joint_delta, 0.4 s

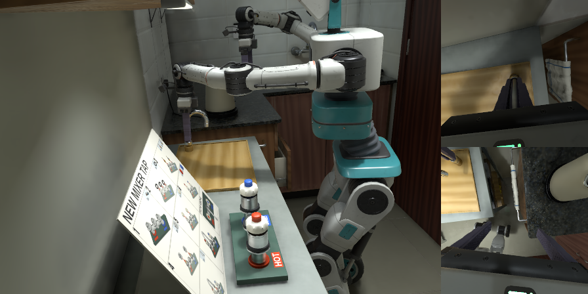R joints 121 53 -98 109 -67 100 -123, 400 -241 1070, 0 0 -100, 0 -100 0, 128. L joints 88 3 -87 46 84 -89 54, 611 54 904, 6 1 -100, 21 -98 0, 16. Torso joints 342. Base. Camera 188 1274 1367, 22 -90 -37, -98 -20 -9

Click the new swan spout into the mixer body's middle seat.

R501499500500501501501500 L539583501620532466537491 B500500500
